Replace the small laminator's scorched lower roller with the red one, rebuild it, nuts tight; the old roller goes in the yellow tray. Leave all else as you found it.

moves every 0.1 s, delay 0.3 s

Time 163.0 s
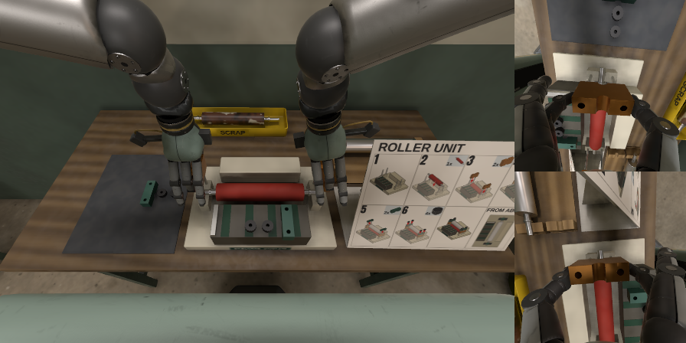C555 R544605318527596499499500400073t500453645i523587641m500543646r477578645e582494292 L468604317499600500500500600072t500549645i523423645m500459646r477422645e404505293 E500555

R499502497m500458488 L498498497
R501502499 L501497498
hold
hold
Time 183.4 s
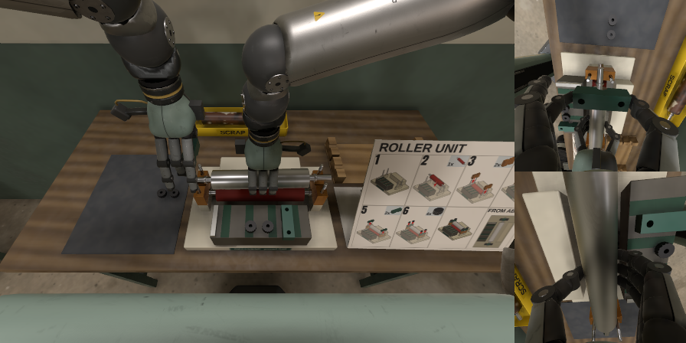C555 R506615318500600500499500400043t500469644i523530647m500530647r477530647e575513307 L468589318500600499501501600073t500548645i523422645m500457646r477419644e403499286 E500555

R500501498501500499500
R501500498501500499500
R500498498
R499497499
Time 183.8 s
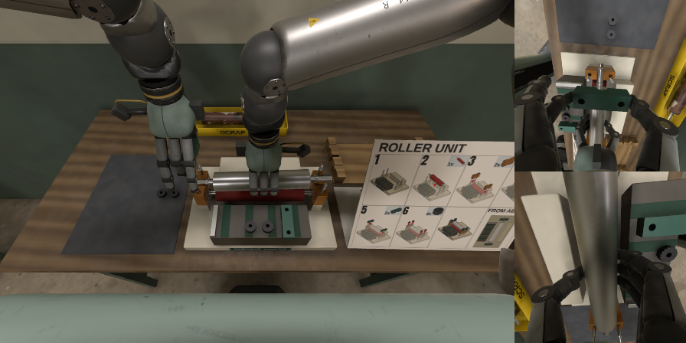C555 R507617318502600500500500400043t500469644i523530647m500530647r477530647e573514308 L468589318500600499501501600073t500548645i523422645m500457646r477419644e402499286 E500555

R497496499
R497496499
R498497499500500501500
R499498498
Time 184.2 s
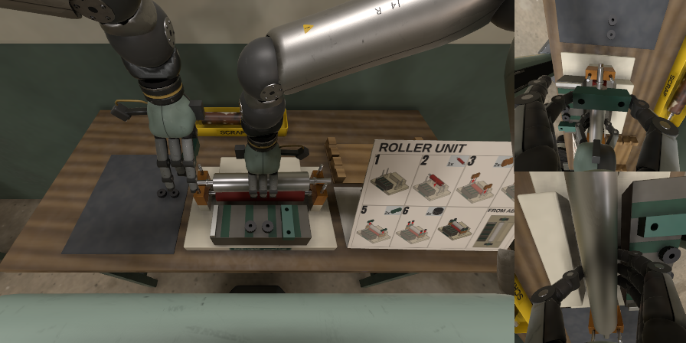C555 R506618318503600500499500400043t500469644i523530647m500530647r477530647e572515308 L468589318500600499501501600073t500548645i523422645m500457646r477419644e402499286 E500555

R500498498500500502500
R500499499500500502500
R500499499500500502500
R501498499
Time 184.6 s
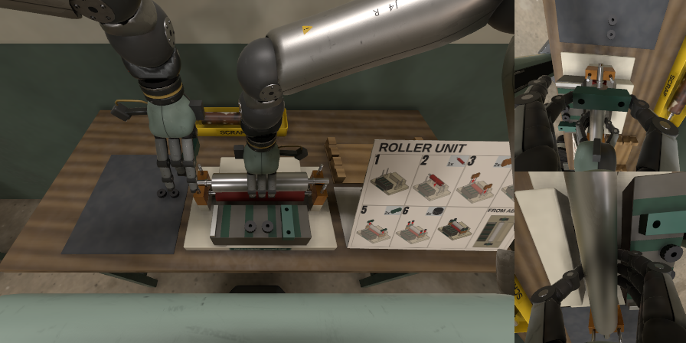C555 R506618318502600500499500400043t500469644i523530647m500530647r477530647e572515308 L468589318500600499501501600073t500548645i523422645m500457646r477419644e402499286 E500555

R501499499
R501500499500500500500
hold
hold
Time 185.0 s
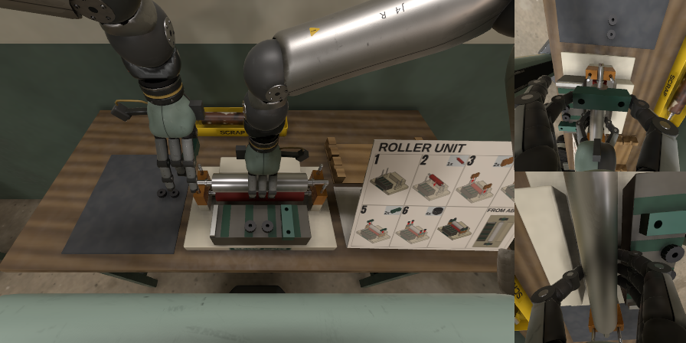C555 R506619318499600500499500400043t500470644i523530647m500530647r477530647e574516309 L468589318500600499501501600073t500548645i523422645m500457646r477419644e402499286 E500555

R501503499t500532488i500481495m500478493r500480494
Rt500527493i500489499m500484497r500488499
Rt500502504i500521504m500504503r500521504
Rt500475506i500555495m500525504r500554495
Rt500457501i500567483m500540500r500567483
R501501498i500546484m500536497r500546484
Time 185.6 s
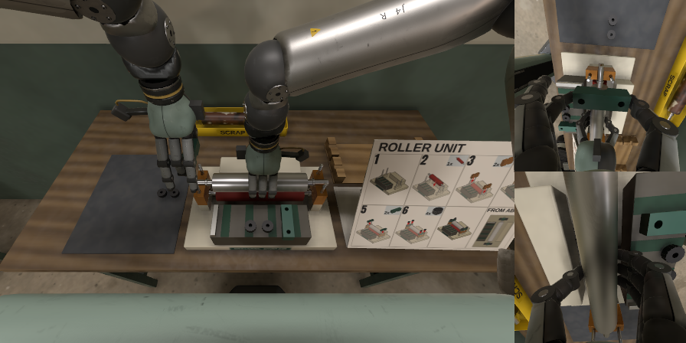C555 R506619318499600500499500400043t500469644i523530647m500530647r477530647e574517309 L468589318500600499501501600073t500548645i523422645m500457646r477419644e402499286 E500555

Rt500473495i500519490m500522496
Rt500487496i500511492m500509497r500511492
Rt500492497i500509493
R501498499t500494498r500507495
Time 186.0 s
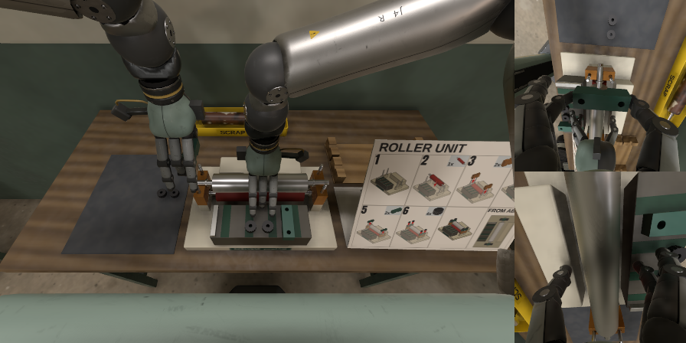C555 R506620318499600500499500400109t500439649i523591638m500565649r477591638e574517309 L468589318500600499501501600073t500548645i523422645m500457646r477419644e403499286 E500555

R501495499t500497499i500503497
R501490499
R501483498
R501477498t500502500m500498500e503485492
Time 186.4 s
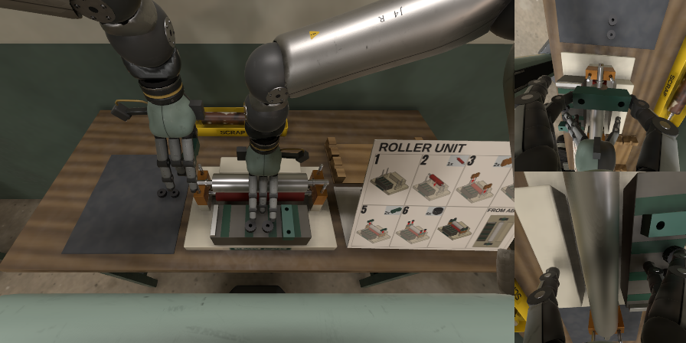C555 R506620318499600500499500400126t500425646i523602630m500573647r477602630e574517309 L468589318500600499501501600073t500548645i523422645m500457646r477419644e402499286 E500555

R501473496t500505500m500494500
R503473493500500499500t500508500m500491500
R506479488500500497500t500510500m500490500
R509487483500500494500t500510500m500490500
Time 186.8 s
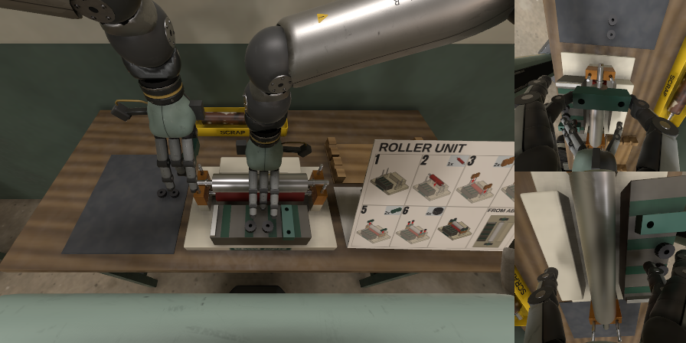C555 R506614318499600500499500400126t500425645i523602629m500573647r477601630e576513307 L468589318500600499501501600073t500548645i523422645m500457646r477419644e402499286 E500555

R513496476500500492500t500509500m500490500e490487494
R516503470500500491500t500507499m500496500e486482490
R518508466500500490500t500506499m500495500e483486492
R518510465500500489500t500503500m500499500e482494498
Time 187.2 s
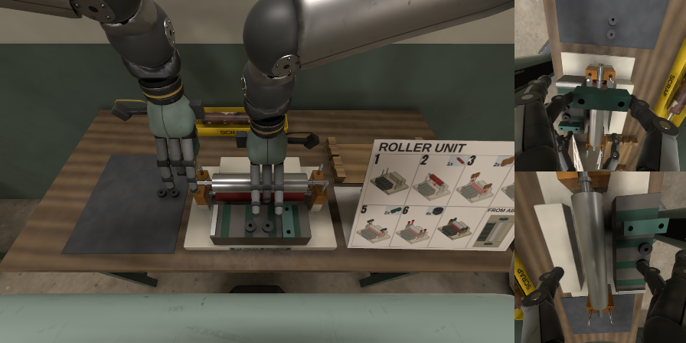C555 R508605314503600500499500400109t500435646i523603629m500561647r477601631e576507303 L468589318500600499501501600073t500548645i523422645m500457646r477419644e402499286 E500555

R516509470500500491500t500505501i500498502m500482500r500500499e484499501 L501498499501500500500
R513508476499500493500t500497500i500501500m500499500r500501499
R509505483499500495500t500500499m500501500r500502498
R506502490500500497500t500502500m500501500
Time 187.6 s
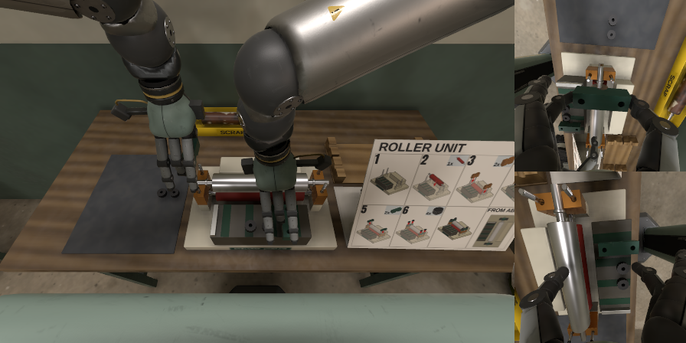C555 R516608300518598501499501400095t500442645i523603629m500555647r477601631e569501300 L468589318500600499501501600073t500548645i523422645m500457646r477419644e403499286 E500555

R503501495t500503499m500503499r500504496
Rt500503500
hold
Rm500501500r500503498
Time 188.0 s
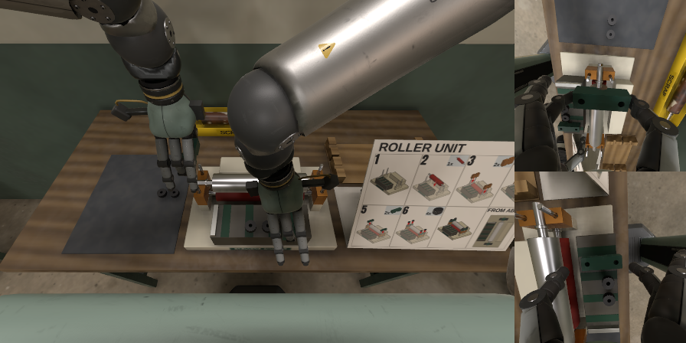C555 R520610293526597500499501400092t500442645i523602630m500552647r477600632e565501301 L468589318500600500501500600073t500548645i523422645m500457646r477419644e402499286 E500555

hold
Rr500503497
Rr500501499
hold
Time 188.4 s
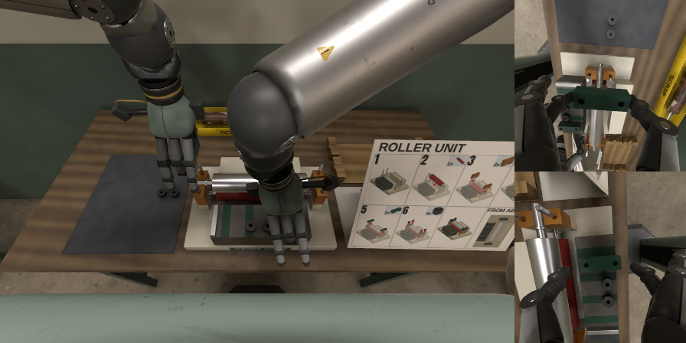C555 R520610292526597500499500400091t500445645i523602630m500553646r477600631e565501301 L468589318500600500501500600073t500548645i523422645m500457646r477419644e402499286 E500555

hold
R500509498
R500518498
R500520499
R500518500t500502500i500501499m500498500
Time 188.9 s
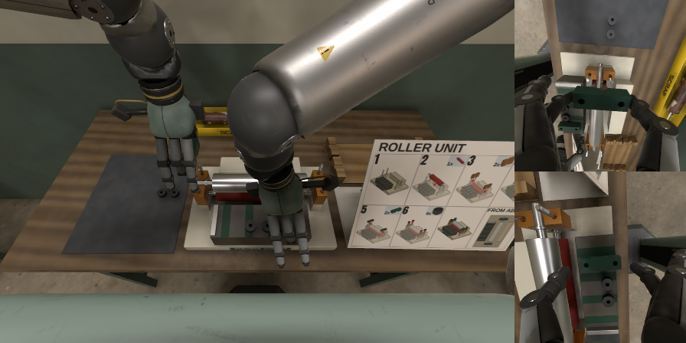C555 R520610292526597500499500400091t500445645i523602630m500553646r477602629e565501301 L468589318500600500501500600073t500548645i523422645m500457646r477419644e402499286 E500555

R501515499t500505500m500494500
R501512498500500500500t500508500m500491500
R501507498t500511500m500494500
Rm500495500
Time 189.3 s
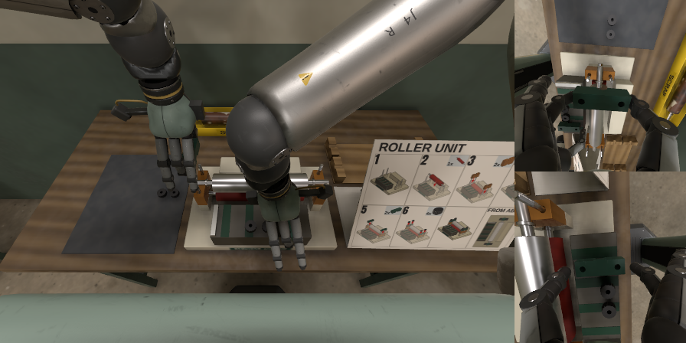C555 R520619292526597500499500400090t500445645i523601630m500553646r477602629e562507305 L468589318500600500501500600073t500548645i523422645m500457646r477419644e402499286 E500555

R501499499t500496500m500498500
Rt500511500i500500499m500473497r500497502
Rt500528496i500497502m500451486r500494505
Rt500543490i500494505m500439474r500494505
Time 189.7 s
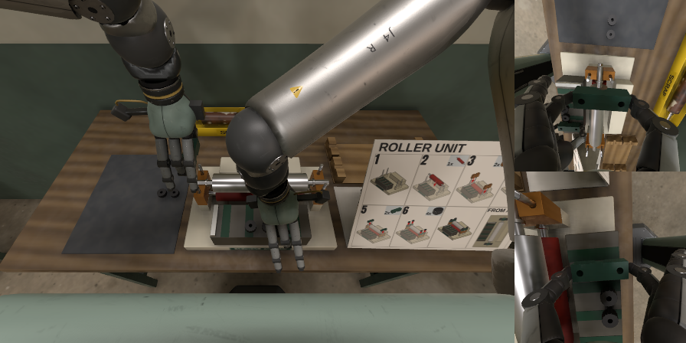C555 R520622292526597500499500400077t500452645i523601631m500547646r477602629e560509306 L468589318500600500501500600073t500548645i523422645m500457646r477419644e402499286 E500555

Rt500542490i500494504m500444476r500494505
Ri500496503m500445477r500494505
Rt500537492i500497502m500449481r500493505
Rt500534493i500499501m500452483r500493504
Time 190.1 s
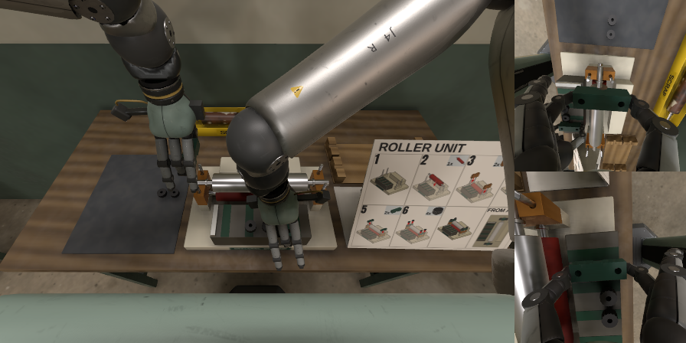C555 R520622292526597500499500400073t500451645i523594636m500542646r477597634e560509306 L468589318500600500501500600073t500548645i523422645m500457646r477419644e402499286 E500555

R501497498t500532494m500455485r500494504
R501493499t500531495m500456487r500493504
R501485499t500530495m500457487r500493504
R501477499r500495503e508483490
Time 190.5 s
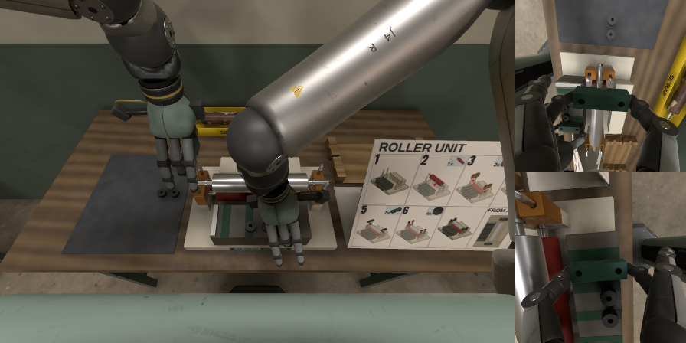C555 R520622292526597500499500400073t500452645i523589640m500542646r477589640e560509306 L468589318500600500501500600073t500548645i523422645m500457646r477419644e402499286 E500555

R501468500i500499500r500496502
R503463502e515476482
R507464506e515471476
R511469513i500496502r500498501e517474476
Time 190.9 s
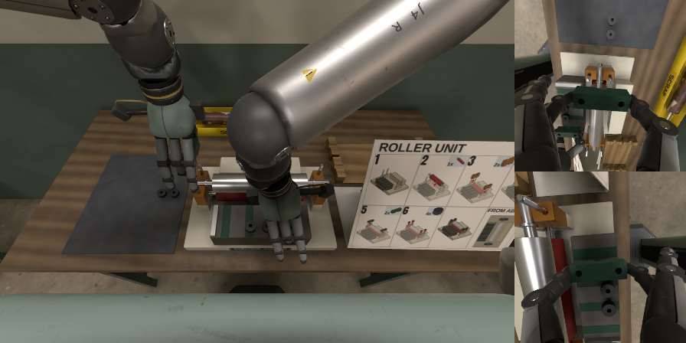C555 R520615292526597500500500400073t500451645i523589640m500542647r477582643e562505303 L468589318500600500501500600073t500548645i523422645m500457646r477419644e402499286 E500555

R515474520i500494503e520484483
R520481526e522492489
R524486531i500495503e520495491
R526489532500500500500i500495502e515492488
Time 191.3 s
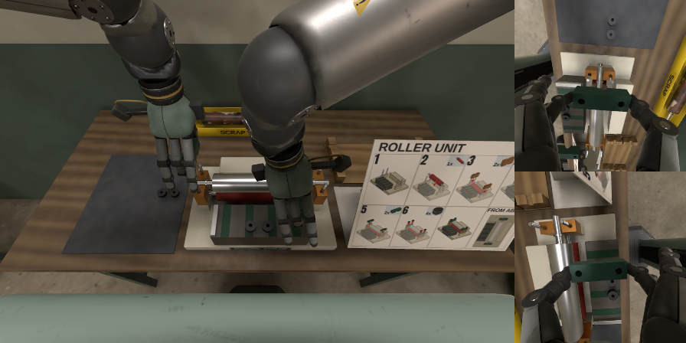C555 R523600297526597500500500400073t500451645i523586641m500542647r477580645e570493294 L468589318500600500501500600073t500548645i523422645m500457646r477419644e402499286 E500555

R523491529e509490487
R518493523e505494492
R513495517e504499498
R508496511t500540491m500446478e502500500
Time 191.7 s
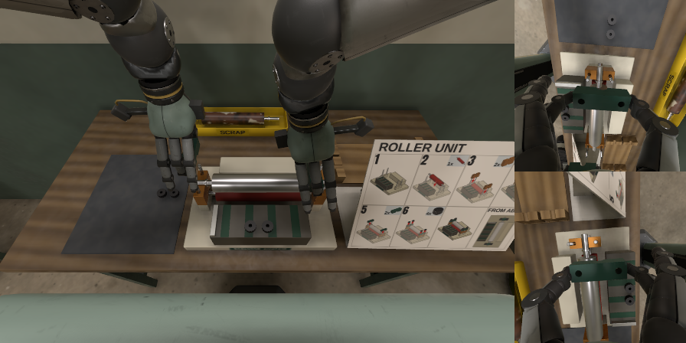C555 R534595311526597499499500400073t500451645i523579645m500542647r477579645e578490289 L468589318500600500501500600073t500548645i523422645m500457646r477419644e402499286 E500555

R504497505t500545488m500441473
Rm500440471
Rt500546487
hold
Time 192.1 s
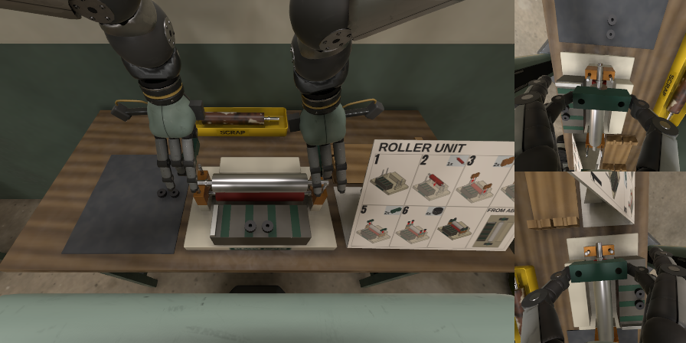C555 R539593318526597500500500400073t500452645i523578645m500542646r477579645e580489287 L468589318500600500501500600073t500548645i523422645m500457646r477419644e402499286 E500555

hold
hold
hold
hold
R505509498 L501510498
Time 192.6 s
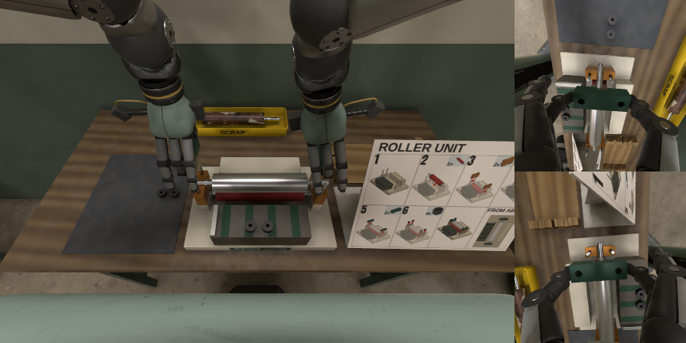C555 R539593318526597500500500400073t500452645i523578645m500542646r477579645e580488286 L468589318500600500501500600073t500548645i523422645m500457646r477419644e402499286 E500555

R509519497 L501522497499500501500
R511522498499500500500 L500527497
R509519499 L501525498500499501500
R505515498 L500519498
R502510497 L500512497
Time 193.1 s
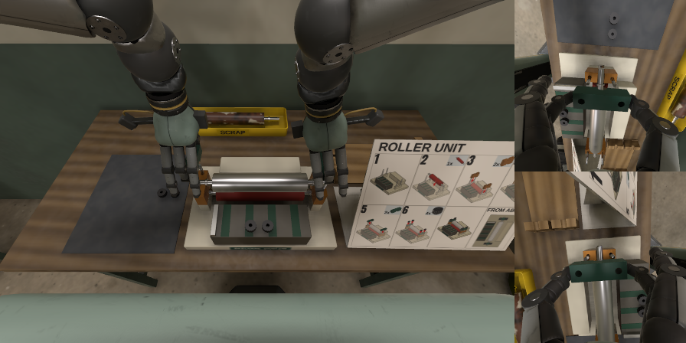C555 R541599318526596500500500400073t500452645i523578645m500542646r477579645e582491289 L468596318499600499501501600073t500548645i523422645m500457646r477419644e403501289 E500555

R500506497 L500507497e503502503
R500505498 L500506498
R500503499
hold
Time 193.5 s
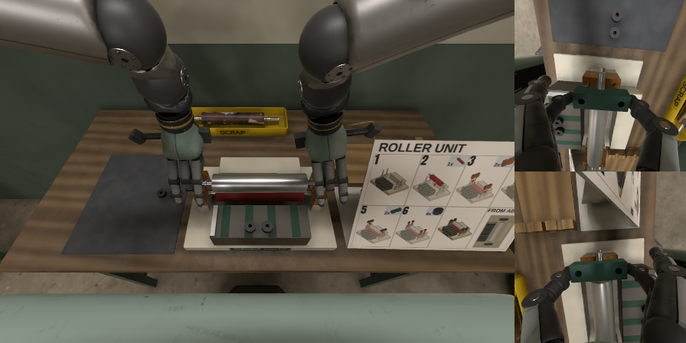C555 R543606317526597499500499400073t500452645i523578645m500542646r477579645e583495292 L468604317498600499500501600073t500548645i523422645m500458646r477419644e404505293 E500555

hold
hold
R500503498 L500503499
R500507499e495503504 L500508499
R500509499 L501509499
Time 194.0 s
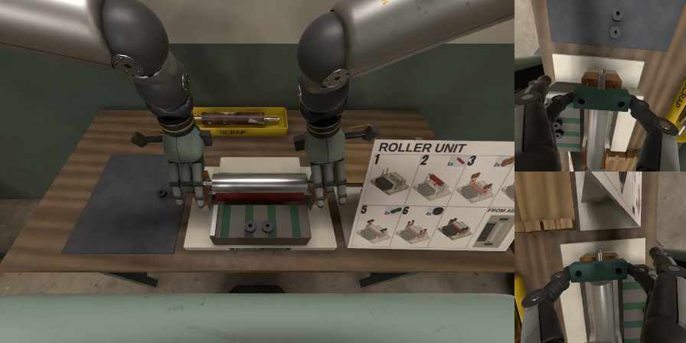C555 R543607317526596499500499400073t500452645i523578645m500542646r477579645e583496293 L468605317498600499500501600073t500548645i523422645m500458646r477419644e404506293 E500555

R500508499 L500508498
R501504498 L500504498
hold
hold
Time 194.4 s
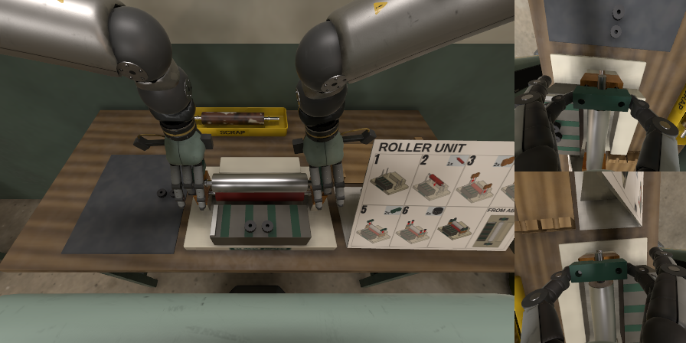C555 R543610318526596499500499400073t500452645i523578645m500542646r477579645e581497294 L468609317498600499500501600073t500548645i523422645m500458646r477419644e404507295 E500555

R500499499
L500499498
R500503499500500498500 L500503498500500502500
R501507499500500497500 L500506498500500503500
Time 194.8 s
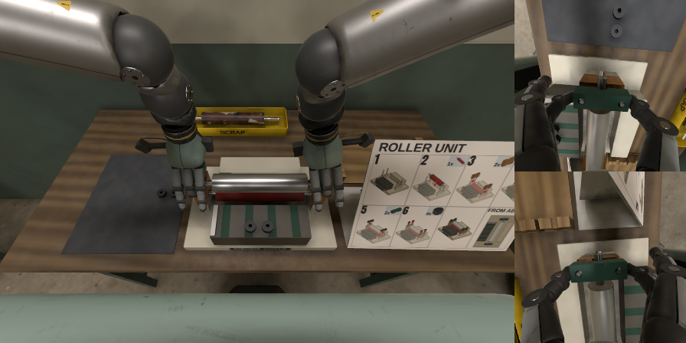C555 R543611317526597499500499400073t500452645i523578645m500542646r477579645e581497295 L468610317498600499500501600073t500548645i523422645m500458646r477419644e404508295 E500555

R501508499 L500508499
R501506499500500499500 L500507498500500501500
R501503499 L500505498
R501501499 Lt500456487m500561472
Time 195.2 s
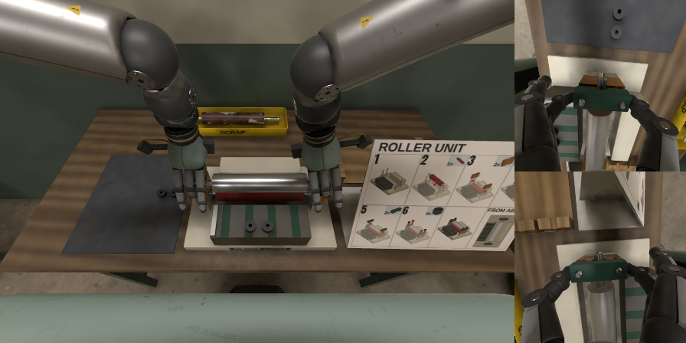C555 R543614317528596499500499400073t500452645i523578645m500542646r477579645e579499296 L468612317496600499500501600073t500548645i523422645m500458646r477419644e406508297 E500555

hold
hold
hold
hold
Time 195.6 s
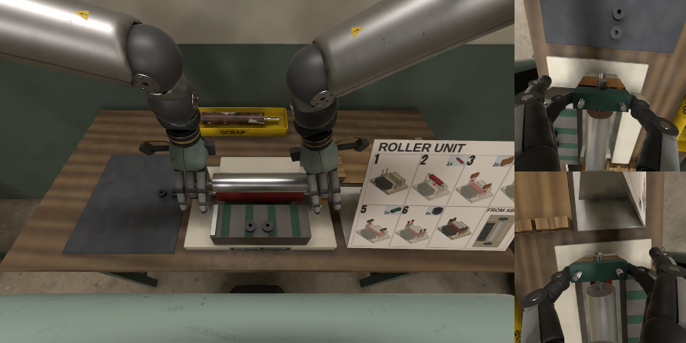C555 R543615318529596499500499400073t500452645i523578645m500542646r477579645e578500298 L468613318496600500501500600072t500548645i523422645m500458646r477419644e407509298 E500555

hold
L499501498499500502500
L499499498
L499502498
L499505498
L499505498500500501500
hold
